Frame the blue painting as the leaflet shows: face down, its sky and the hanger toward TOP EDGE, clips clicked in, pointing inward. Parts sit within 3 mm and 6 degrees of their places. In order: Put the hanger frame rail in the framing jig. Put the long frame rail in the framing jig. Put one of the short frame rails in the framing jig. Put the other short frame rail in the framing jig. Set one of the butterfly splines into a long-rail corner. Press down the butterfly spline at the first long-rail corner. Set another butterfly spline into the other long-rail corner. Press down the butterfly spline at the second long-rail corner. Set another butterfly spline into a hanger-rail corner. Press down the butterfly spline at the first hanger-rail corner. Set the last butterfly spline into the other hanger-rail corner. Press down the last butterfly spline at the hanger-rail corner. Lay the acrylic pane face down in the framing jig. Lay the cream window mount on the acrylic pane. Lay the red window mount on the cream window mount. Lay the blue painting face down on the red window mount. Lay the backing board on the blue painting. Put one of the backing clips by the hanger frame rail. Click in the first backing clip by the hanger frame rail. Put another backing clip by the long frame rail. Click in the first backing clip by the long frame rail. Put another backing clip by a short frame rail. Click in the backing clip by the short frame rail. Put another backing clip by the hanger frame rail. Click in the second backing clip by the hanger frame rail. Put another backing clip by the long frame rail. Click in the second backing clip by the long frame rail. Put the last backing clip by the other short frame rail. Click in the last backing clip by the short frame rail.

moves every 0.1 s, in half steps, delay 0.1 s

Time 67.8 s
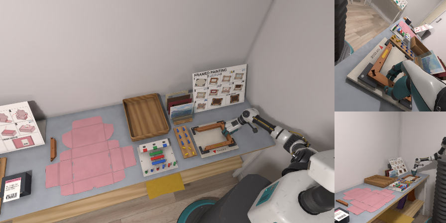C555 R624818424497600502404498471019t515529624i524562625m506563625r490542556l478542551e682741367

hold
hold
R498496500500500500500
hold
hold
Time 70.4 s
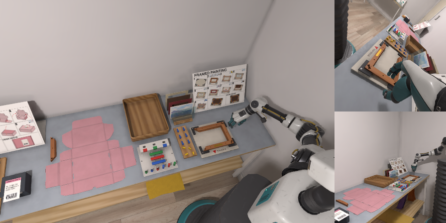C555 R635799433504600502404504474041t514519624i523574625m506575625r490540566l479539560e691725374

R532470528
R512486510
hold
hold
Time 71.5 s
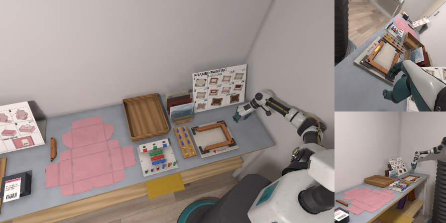C555 R641794439506600501403507476041t514519624i523574625m506575625r490540566l479539560e691719377

B501501501
B506505507
R498496498 B513512517
R492496499500500498500 B520520527
B527528535
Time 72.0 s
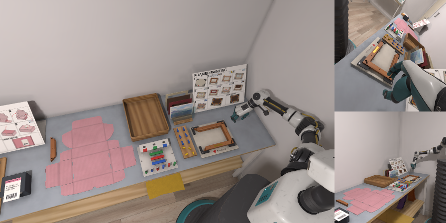C555 R635794439506600502404506473041t514519624i523574625m506575625r490540566l479539560e685719379

B534534543
B539539551
B542543556
B545546560
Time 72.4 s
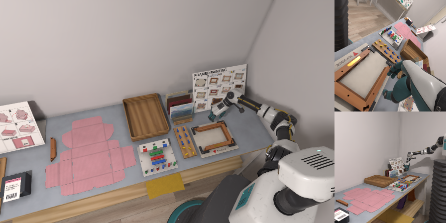C555 R593794438506600503408507461041t514519624i523574625m506575625r490540566l479539560e653719386

B546547561
B545547561
B544547560
B543545557
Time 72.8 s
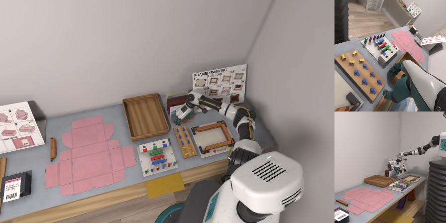C555 R537794429506600504417507445041t514519624i523574625m506575625r490540566l479539560e605719388

B539540552
B535535546
B530530539
B524523531
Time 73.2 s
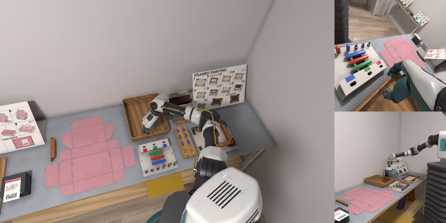C555 R489794411506600505427507432041t514519624i523574625m506575625r490540566l479539560e563719382

B516516522
B508508511
B504503503
B505502500
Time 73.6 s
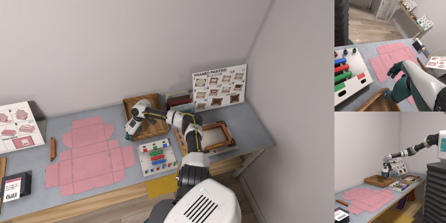C555 R470794401505600505432507427041t514519624i523574625m506575625r490540566l479539560e545719377

B509503499
B514505500
B520507500
B525510500
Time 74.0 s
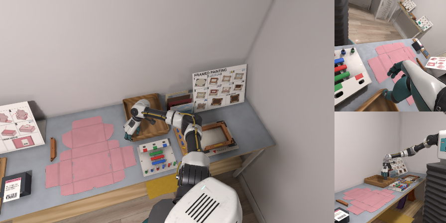C555 R467794401504600505432507427041t514519624i523574625m506575625r490540566l479539560e541719376

B529512500
B533513500
B537514500
B540515501
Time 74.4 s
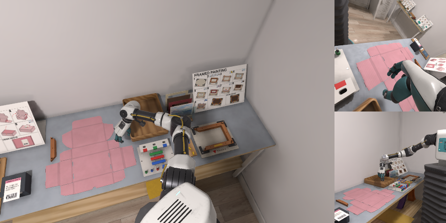C555 R455794398505600505432507427041t514519624i523574625m506575625r490540566l479539560e528719373

B544516501
B547518500
B548519500
B550519501
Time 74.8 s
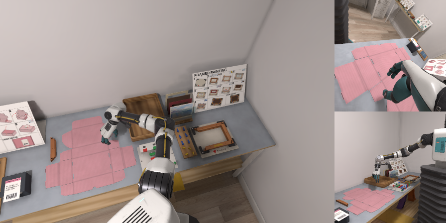C555 R433794394505600505432507427041t514519624i523574625m506575625r490540566l479539560e508719369

B551519501
B553520501
B553520500
B553521500
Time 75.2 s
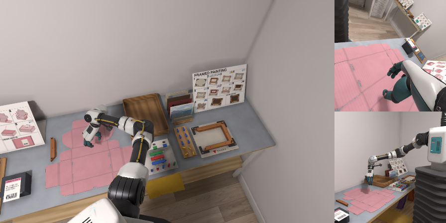C555 R409794389505600505432507427041t514519624i523574625m506575625r490540566l479539560e484719364

B551520501
B550519501
B549519500
B547518500
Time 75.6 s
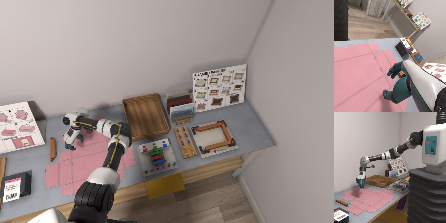C555 R385794383505600505432507427041t514519624i523574625m506575625r490540566l479539560e460719359

B544517501
B540515501
B537514500
B533513500
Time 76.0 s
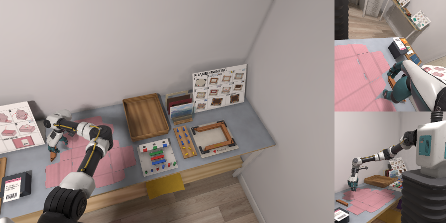C555 R366794379505600505432507427041t514519624i523574625m506575625r490540566l479539560e440719355

B529511500
B524509500
B520507500
B515505501
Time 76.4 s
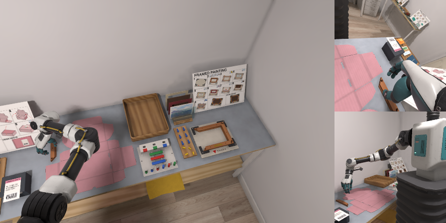C555 R352794376505600505432507427041t514519624i523574625m506575625r490540566l479539560e426719352

B510504500
hold
hold
hold
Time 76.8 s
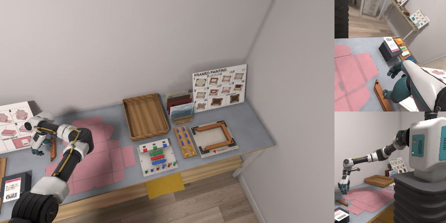C555 R345794375505600505432507427041t514519624i523574625m506575625r490540566l479539560e421719351

hold
hold
hold
R491524516500526500500
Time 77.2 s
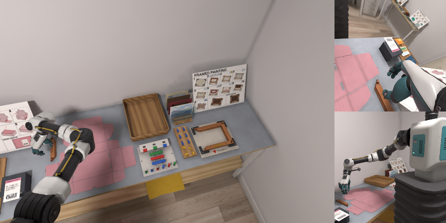C555 R346794375505600505432507427041t514519624i523574625m506575625r490540566l479539560e421719351

R484550534500552500500
R483564542500560500500
R482564540501558501500
R485556530503544500500
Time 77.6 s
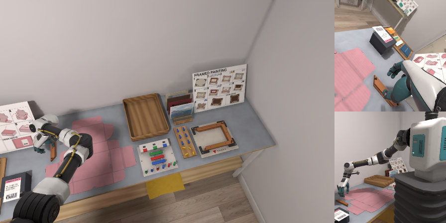C555 R344801380506600503417507445041t514519624i523574625m506575625r490540566l479539560e419727347

R492542514503524500500
R496526504501510501500
R499512499
R501504499501500499500
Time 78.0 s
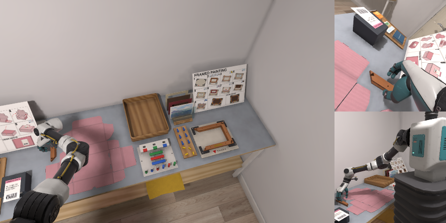C555 R341813385506600502405507470041t514519624i523574625m506575625r490540566l479539560e414734342

hold
hold
hold
R500512497501500501500
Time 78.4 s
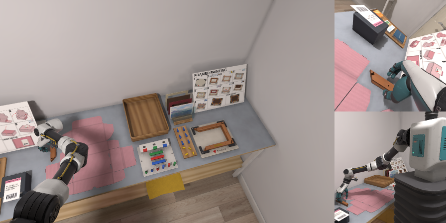C555 R341814386507600502405507470041t514519624i523574625m506575625r490540566l479539560e413735342

R500528497
R500530494
R501522496
R500510497
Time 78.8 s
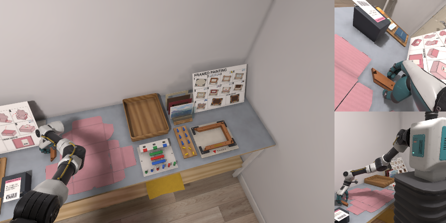C555 R341820386506600502405507470041t514519624i523574625m506575625r490540566l479539560e409738340

hold
hold
hold
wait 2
R503494497
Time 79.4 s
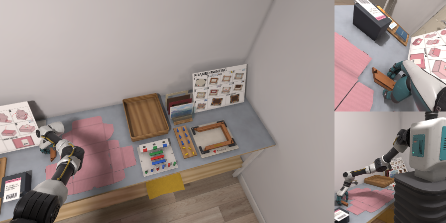C555 R341821386506600502405507470041t514519624i523574625m506575625r490540566l479539560e407738339

hold
hold
hold
Rt501512500i500489500m501489500
R498496496
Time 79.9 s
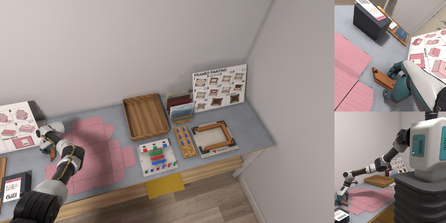C555 R341821386506600502405507470041t514519624i523574625m506575625r490540566l479539560e408738339

Rt500512500i500489500m500489500
Rt500501500i500499500m500499500
Rt501508498i500497499m499497499r500500498l500500499
Rt502516495i499494498m500494497r500500497l500500497
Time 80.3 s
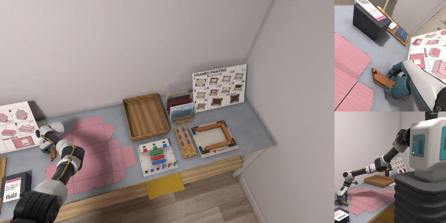C555 R341821385506600502405507470023t515528625i524565626m506565625r490540566l479539560e408738339

Rt502519493i499491497m499492496
R501488496500498500500t501517494r500500497
R500448494500496500500t501517495i499489497m499490497r500500497l501501497
R498408487500490500500t501517495
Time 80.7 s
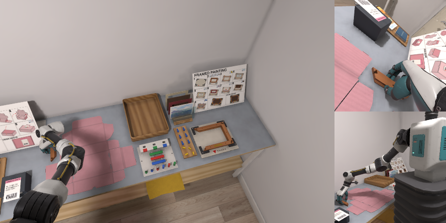C555 R341820385507600502405507469019t515531623i524564625m506565624r490540562l479539557e408738339

R495402465500468500500r500500497
R488418440499446499500t502518494i498491497r500501497l500500498
R485434428499434499500
R484446430500432500500t502519494r500501497l500500498
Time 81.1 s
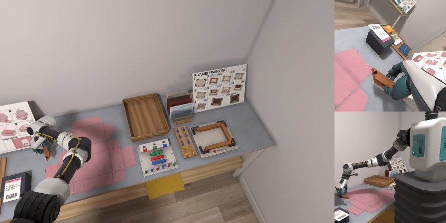C555 R339801377506600504418507444019t515530624i523564625m506564625r490541559l479540554e417729346

R485458442500444500500
R490470458499462499500
R495482473497478500500r500501499l500501499
R498488487497488500500
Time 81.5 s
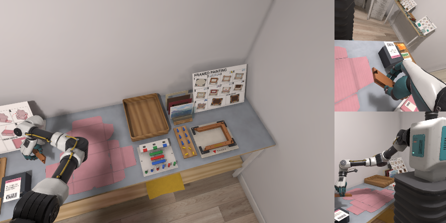C555 R337794366504600506443508418019t515530624i523564625m506564625r490541557l479540552e414729346

R498492493500494500500
R500496494500498500500
hold
hold
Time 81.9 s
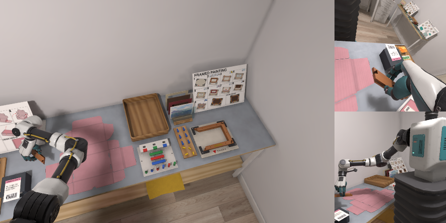C555 R336793365504600506447507416019t515530624i523564625m506564625r490542556l478541551e413730345

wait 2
B499499498
B496497494
B491494488
Rt501518494m500491496r499501499l500501499 B486490481
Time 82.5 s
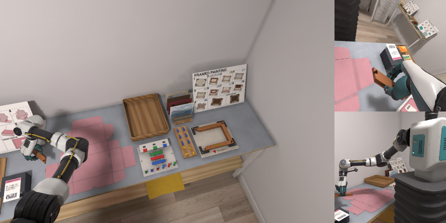C555 R339793366504600506446507416019t515530624i523564625m506564625r490542556l478541551e414730346

B481487475
R506494500 B477485469
B473482463
B470480459
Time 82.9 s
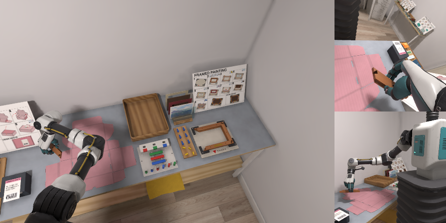C555 R361793377504600505439507421019t515530624i523564625m506564625r490543556l478542551e432730349

B467478456
B465477453
B464476450
B463476450
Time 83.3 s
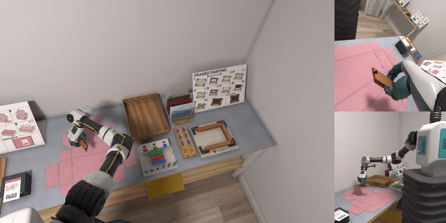C555 R397793389505600504428507430019t515530624i523564625m506564625r490543556l478542551e463730352

B463476450
B463476450
B465477452
B466478454
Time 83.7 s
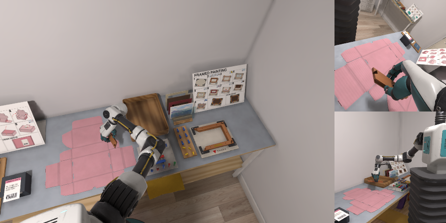C555 R440793396506600504419507442019t515530624i523564625m506564625r490543556l478542551e498730350

B469479458
B472481462
B476484467
B480487472
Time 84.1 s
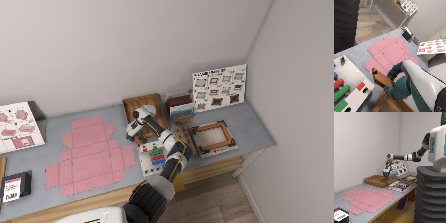C555 R475793397506600503412507453019t515530624i523564625m506564625r490543556l478542551e529730344

B484489478
B489492485
B494496492
B497498497
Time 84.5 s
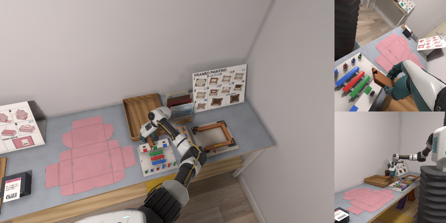C555 R491793396506600503410507458019t515530624i523564625m506564625r490543556l478542551e544730339

B498496499
B497492498
B495487496
B492482495
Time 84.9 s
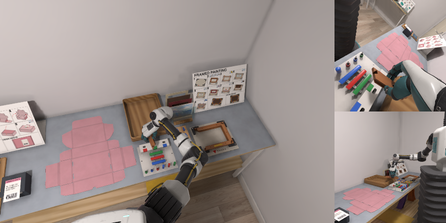C555 R493793397507600503409507459019t515530624i523564625m506564625r490543556l478542551e547730339

B490478494
B488474493
B486471492
Rt500518495 B485468492
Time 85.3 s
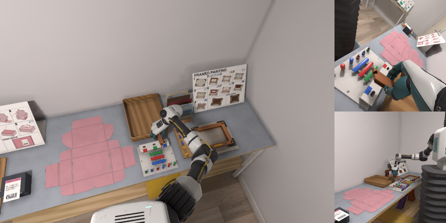C555 R509793402506600502408507461019t515530624i523564625m506564625r490543556l478542551e558730342

B484466491
B483464490
B483463490
B483463490
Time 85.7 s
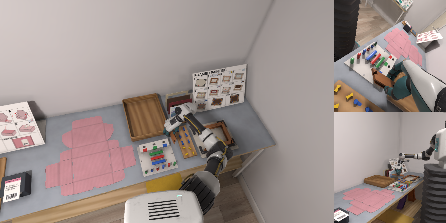C555 R528793407506600502407507463019t514530624i523563625m506564625r490543556l478542551e576730346

B483464490
B484466491
B485467491
B486469492
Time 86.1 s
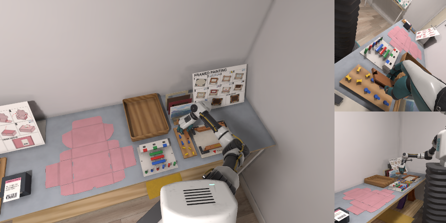C555 R549793412506600502406507466019t514530624i523563625m506564625r490543556l478542551e595730350

B488473493
B489476494
B491480494
B493484496
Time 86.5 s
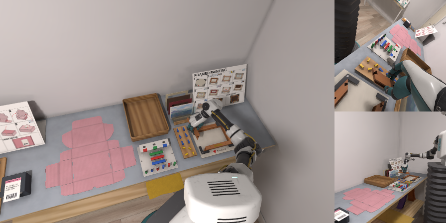C555 R565793416506600502405507468019t514530624i523563625m506564625r490543556l478542551e610730353

B495489497
B497495498
hold
hold
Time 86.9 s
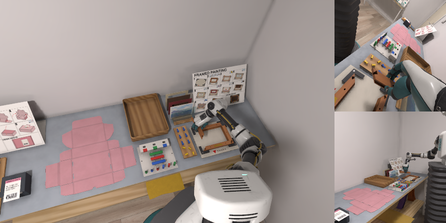C555 R570793417506600502405507469019t514530624i523563625m506564625r490543556l478542551e616730353

Rt502518494m500490495
hold
hold
hold
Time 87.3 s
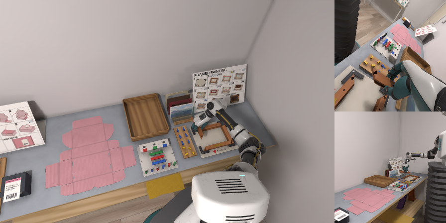C555 R570793417507600502405507469019t514530624i523563625m506564625r490543556l478542551e616730353

hold
hold
R509524481502502500500
R522552467502504500500
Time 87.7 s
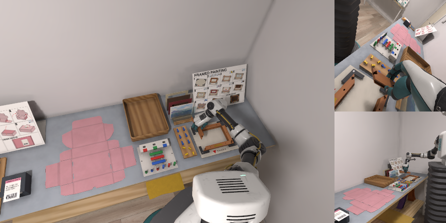C555 R570794417506600502405507469019t514530624i523563625m507564624r490543556l478542551e616730353

R529564462504506502500
R526560464
R518550473502502500500
R507536484502502500500
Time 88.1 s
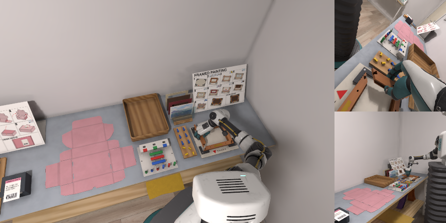C555 R576808409506600504404506472019t514530624i523563625m507564624r490543556l478542551e622731348

R501522492
R500512496
hold
R498498498
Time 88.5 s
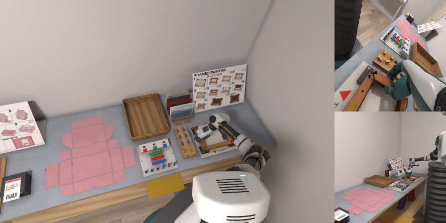C555 R577813408505600505404507473019t514530624i523563625m507564624r490543556l478542551e621734346

hold
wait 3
R498498500
hold
hold
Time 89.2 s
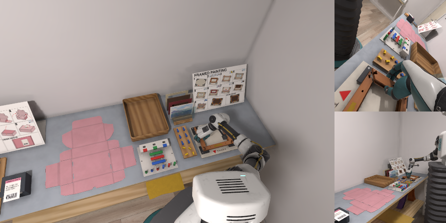C555 R576813408505600504404507473019t514530624i523563625m507564624r490543556l478542551e620734346

Rt503519494m499491496
hold
hold
R498508500498500500500
R498516500496498500500
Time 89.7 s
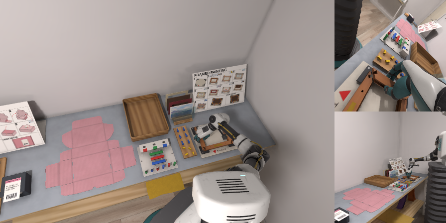C555 R576813408505600504404507473019t515530624i523564625m506563624r490543556l478542551e620735346

R500512500496498498500
R504502500
R504498498498500498500
R504498498496500500500
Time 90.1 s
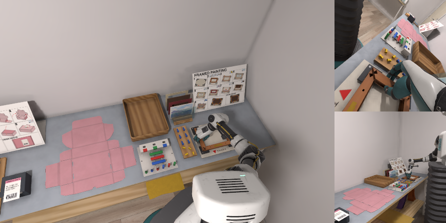C555 R577816409506600502404507472019t515530624i523564625m506563624r490543556l478542551e616737346

R502502498496500500500
R498504500
R498502502
R496500504
